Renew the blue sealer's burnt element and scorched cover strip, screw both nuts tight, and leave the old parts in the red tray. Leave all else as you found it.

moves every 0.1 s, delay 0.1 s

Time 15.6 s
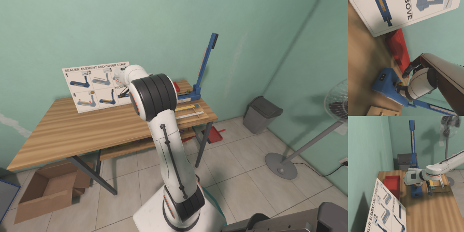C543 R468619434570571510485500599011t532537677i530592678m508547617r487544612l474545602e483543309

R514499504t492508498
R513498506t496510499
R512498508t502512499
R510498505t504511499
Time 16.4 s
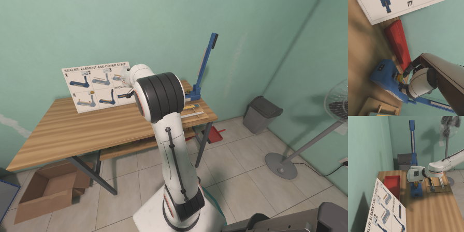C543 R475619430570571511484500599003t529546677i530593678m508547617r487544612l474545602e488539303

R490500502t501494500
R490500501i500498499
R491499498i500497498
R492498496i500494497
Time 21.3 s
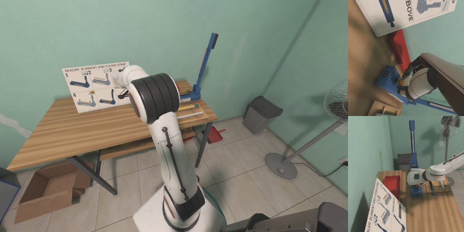C543 R465619434570571511485500599005t531538677i528582674m508547617r487544612l474545602e482543310

R505500504i501508503
R510497495t498504499i502511503
R512499495t495505499i502509502
R513500498t492505499
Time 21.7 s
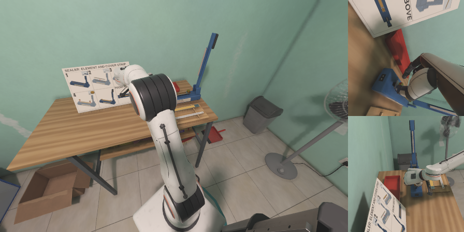C543 R467619434570571510485500599010t533538677i529592677m508547617r487544612l474545602e483543309

R513499501t490505499
R514499504t492506499
R513498506t498509498
R512498507t504510498
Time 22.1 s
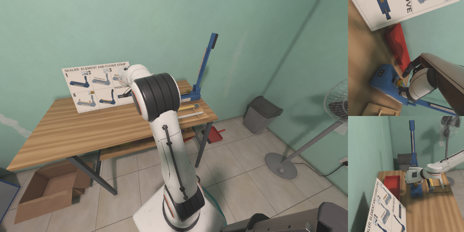C543 R472619435570571510485500599010t524539677i530593678m508547617r487544612l474545602e485542309

R510499504t504509498
R508499487t503505500
R504499471t503499501
R498498477t505492502
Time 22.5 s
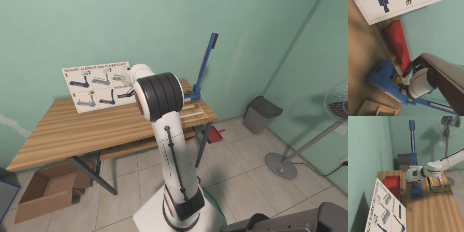C544 R475619431570571511485500599003t528546676i530593678m508547617r487544612l474545602e487540304

R493498494t503493501
R490500502
R489500501t499498500i500498500
R490499498i500496500
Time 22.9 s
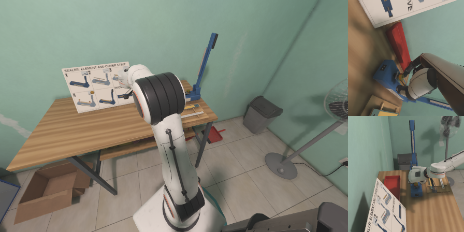C544 R471619430570571511485500599012t531539677i530596679m508547617r487544612l474545602e486540304

R491499496i500494500
R492499495i501491499
R493499493i500488497
R494500491500500500500i500487496
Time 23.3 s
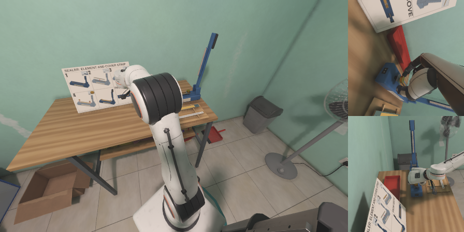C544 R468618428570571511485499599012t531538677i531597679m508547617r487544612l474545602e485541304

R495500494i499487496
R494500513i498486496
R494500531i498487495
R499500524i499498499
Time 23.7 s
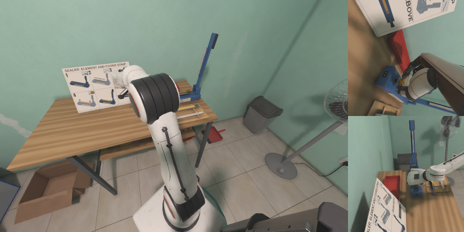C543 R465619434570571511485500599005t531538677i529582675m508547617r487544612l474545602e482543310

R505499504i500508502
R510498495t499505500i501510504
R512499495t497506499i501507502
R513500498t494507499
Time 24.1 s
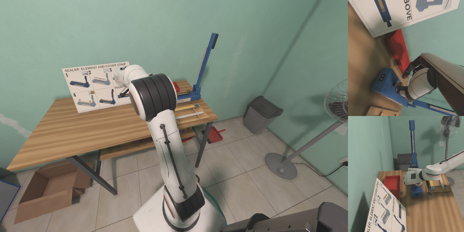C543 R467619434570571510485500599011t533537677i530591678m508547617r487544612l474545602e483543309

R513499501t492507498i500502500
R513499504t493508498
R512498504t497510498
R506498498t503512498
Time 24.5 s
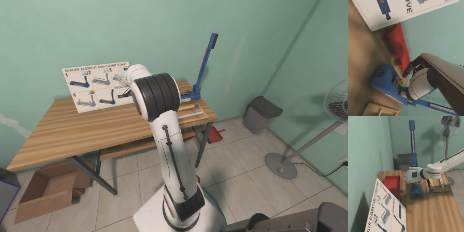C543 R472619435570571510485500599011t526538677i530593678m508547617r487544612l474545602e485542308

R500498491t504511498
R498498492t504507498
R498498496t503501500
Rt502494501
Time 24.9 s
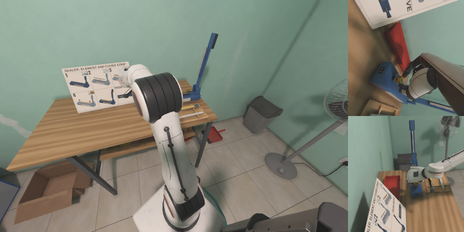C543 R472619433570571511485500599004t528545676i530593678m508547617r487544612l474545602e485541306

Rt502488502
Rt501485502
Rt502495501
Rt501503500
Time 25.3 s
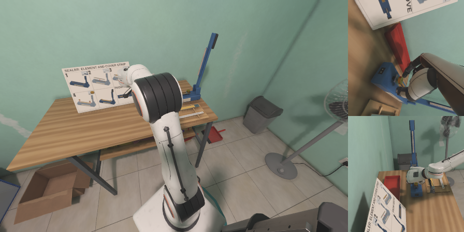C544 R471619432570571511485500599017t531532678i530593678m508547617r487544612l474545602e485541306

Rt501507499
hold
hold
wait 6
R497501500502505500500t490499499i492506500m501515489r499513482l496510483
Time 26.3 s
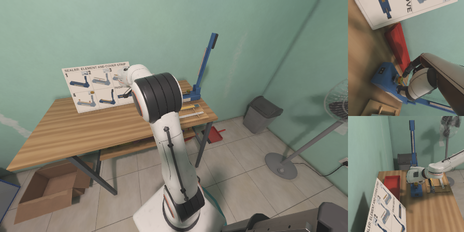C544 R471619432570571511485500599011t531538677i530593678m508547617r487544612l474545602e485541306

R493504500503509500500t490498500i493503501m501512491r499511484l497509485
R492505500503509500500t493498500m500508496
R494505500503508500500i498499500m500503498r500502499l500501499
R497502500502505500500m500502499l500501499
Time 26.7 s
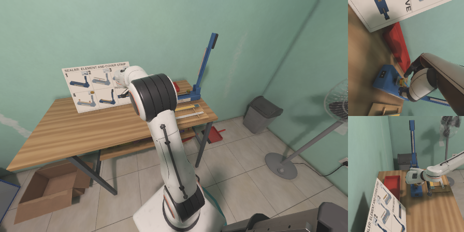C544 R469620432570571506496496600021t522536677i523597679m509560608r486555596l470554587e481544311

Rm500501499
R501499499m500501500r499501499l500501499
hold
Rr500501499
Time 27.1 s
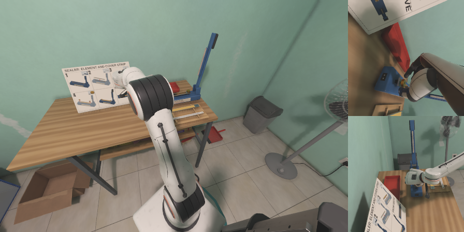C544 R468621433571571505499495600022t521536677i522597678m509562606r486557594l470555585e480545312

hold
Rt500506500i500495500
hold
Rt500505500i500494500
Rt500500499i500494500
Rt500499500i500494500
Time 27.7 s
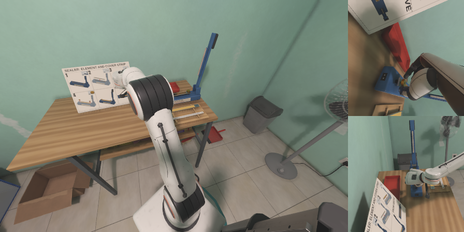C544 R468621432571571504499495600015t521540677i522591678m509562606r486557594l470555585e480545312

Ri500494500
Ri501494500
Ri501494500
Rt501508498i501493497m500500498r500501499l500500499
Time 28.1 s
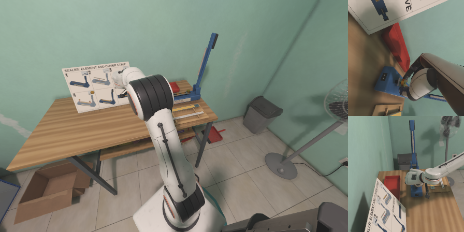C544 R468621433571571505499495600013t521539677i522585679m509562606r486557594l470555585e480545312

Rt501515496i502487495m500499495r500500496l501500496
Rt502519495i503482493r500500496
Rm500500495r500500496l501501496
Rm500500495r500500496l501501496
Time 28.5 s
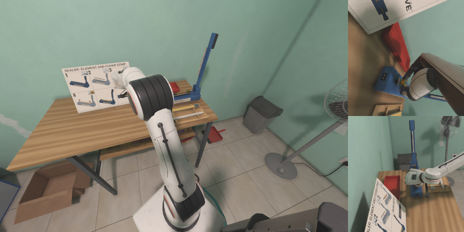C544 R468621433571571505499495600010t521541676i523584678m509561601r486557590l470556581e480545312

Rm500500496r499500496
Rm500500496r499501496l500501497
Rm500500496r500501496l500501497
Rm500500496r500501496l500501497
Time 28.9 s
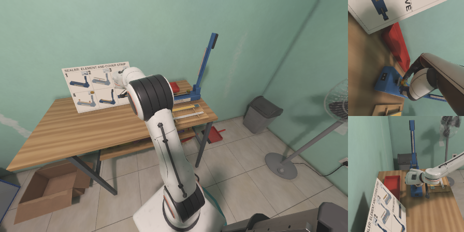C544 R468621433571571505499495600010t521541676i523584678m509562596r486557585l470557577e480545312

R500498499m500500496r500501496l500501497
R500497499500499500500
R500496498500496500500m500501497r499502498l500501498
R500496497500492500500
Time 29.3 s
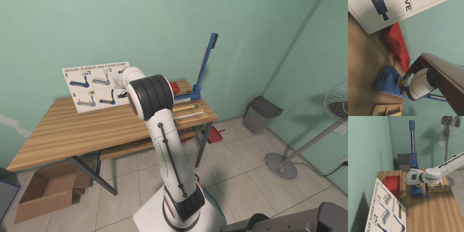C544 R468621432571570505497495600010t522541676i523584678m509562591r486558581l469559573e481544311

R501496497500488500500
R501496497501487501500t500517495m500501499r500502499
R501496496501486501500
R501496496500485500500
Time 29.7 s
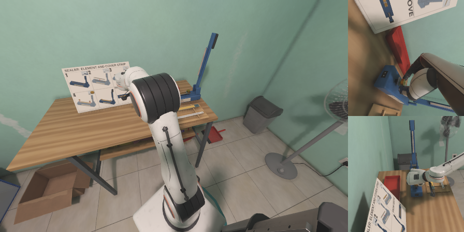C544 R469621432569570518480495598011t523542676i523584678m509564589r486561579l469559572e486540303

R501496496500484500500
R502496496500483501500
R502496496500484501500
R502496496500485501500
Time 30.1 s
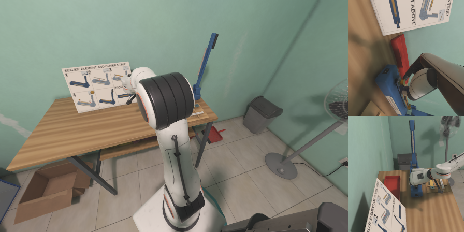C544 R469620432563570533457495590010t524543676i523584678m509564589r486561579l469559572e493536295

R501495497501489501500
R501493498t498516496
R501492499500499501500
R501490499
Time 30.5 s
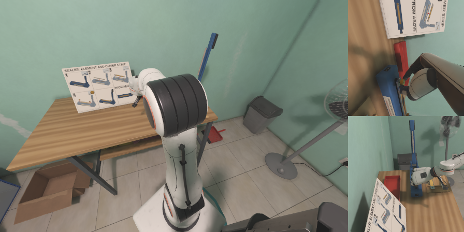C544 R469620432558570542446495584010t523543676i523584678m509564589r486561579l469559572e495535291

R501492499
Rt502505499i501494499
Rt502506499i501495499
R500500499t500495503i498508504m499498517r500496515l501496512
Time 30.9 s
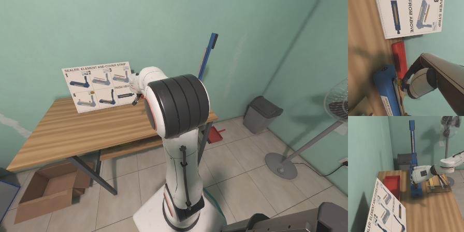C543 R469617432557571542446494584000t522554674i525571675m509564589r486561579l469559572e496535291

Rt499498503i498506504
Rt500500502i499504503l501498509
Rt500505500i500496500
Rt500503500i500499500
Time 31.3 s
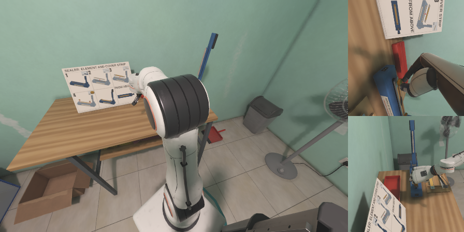C543 R468617432557571541446494584000t521553677i523576679m508562606r486557594l470555584e496535291

Rt500495500i499510499
Rt500487500i497521499
Rt500484500i498521499
Rt500487500i499512500
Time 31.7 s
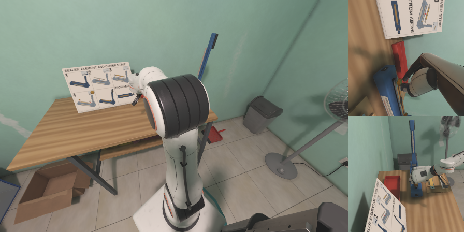C543 R468617432557571541446494584009t521545677i522590678m509562606r486557594l470555584e496535291

Rt500494500
hold
hold
hold
R500498500500502500500
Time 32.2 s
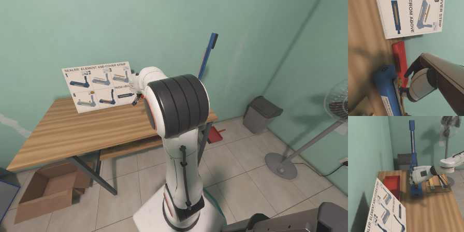C543 R468617432557571541446494584022t521536677i522597678m509562606r486557594l470555584e496535291

R501498500500505500500
R501498501499506500500
R501497501499507500500
R500497501499507499500
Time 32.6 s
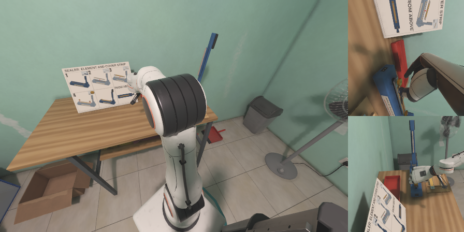C543 R469617432561571536453495588022t521536677i522597678m509562606r486557594l470555584e494536294

R500497501499507499500
R500497501499507499500
R501498501499507500500
R501497501500507500500
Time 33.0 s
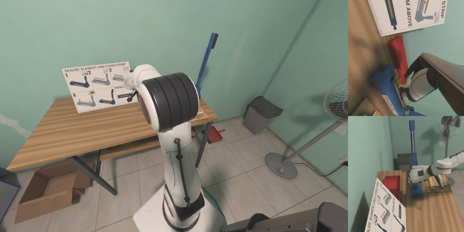C543 R469616432564571529462497592022t521536677i522597678m509562606r486557594l470555584e491537297

R501497501500507499500i500500501
R501497501499507499500
R501497501499507499500
R501497501499507499500
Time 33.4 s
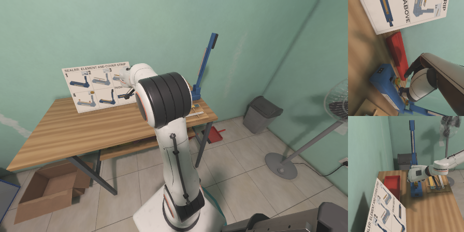C543 R470615432567571521472498596022t521536677i522597679m509562606r486557594l470555584e488539301

R500497501499507500500i500499499
R501498501499507500500
R501498501500506499500
R501498500500504499500
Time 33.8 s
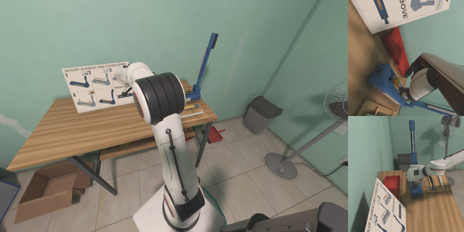C544 R470614433569571512483500599021t521536677i522596678m509562606r486557594l470555584e486541305

hold
hold
Rt505503500i503498500m499496499r500497499l502498499
Rt508502500i503497500l501499501
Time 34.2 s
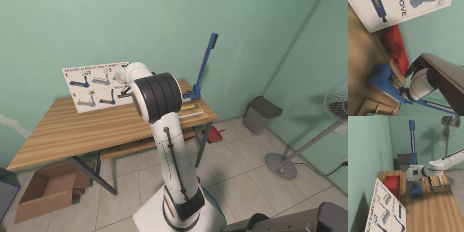C544 R470614433570571511485500599020t522537677i523596678m508561606r486556594l470555584e485541306

Rm500496499r500497499l501499501
Rt505500500i502499500m500496499r500498501l501499502
Ri502500500r500498501
Ri502500500m500497500r500498501l501499502
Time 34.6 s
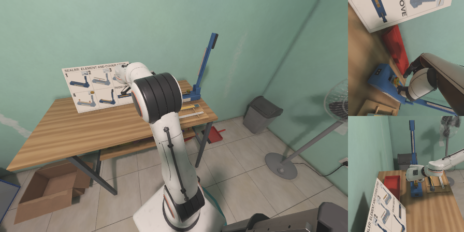C544 R470614433570571511484500599015t530538677i527593678m508555604r486552595l471552586e485541306

Ri502500500m500498501r500498501
Ri502500500m500498501r500498502l501499502
Ri502500500m500498502
Rr500499502l501499502
Rm500499502r500499502
Rm500499502r500499502l501499502
R501500500m500497505r500497504l502498504
R501504500m500497505r500497504l502498504
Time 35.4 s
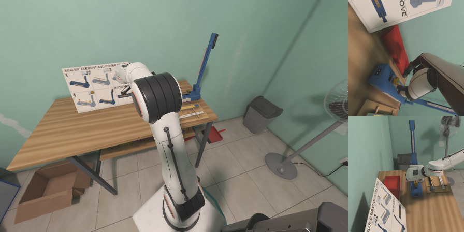C544 R470614433570571511484500599013t531538677i530593678m508551609r487549600l472550590e485541306

R502509500m500498505r500497504l502499504
R504510500m500498505r500497505l502499505
R504509500r500497505l502499505
R503505499r500498504l502499505
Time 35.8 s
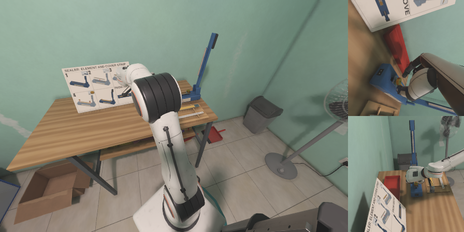C544 R471618433570571511485500599011t531538677i530593678m508547616r487545607l473547596e485541307

Rl502499505
hold
hold
R509499491
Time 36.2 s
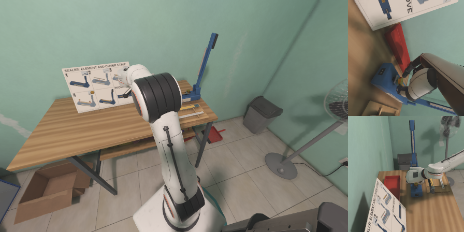C544 R471619433570571511485500599011t531538677i530593678m508547617r487544611l474546601e485541307

R516499484
R509498489
R496499499
R490500502
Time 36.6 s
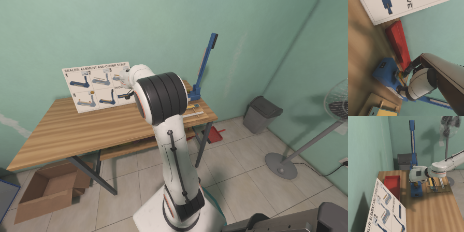C543 R474619430570571512484499599011t531538677i530594678m508547617r487544611l474546601e487540304

R490500500i500499500
R491499498i500498500
R491499497i501495500
R492499495i501492499
